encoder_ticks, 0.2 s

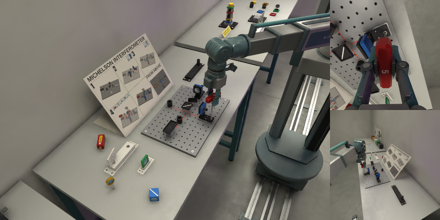R joints 35 96 102 102 0 -96 166, 588 -384 135, 0 0 -100, 36 93 0, 15. Torso joints 685. Base. Camera 1318 -129 800, -61 -41 -68, -51 86 -6
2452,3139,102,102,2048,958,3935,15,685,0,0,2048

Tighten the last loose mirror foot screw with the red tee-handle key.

2452,3142,102,102,2048,954,3833,0,685,0,0,2048
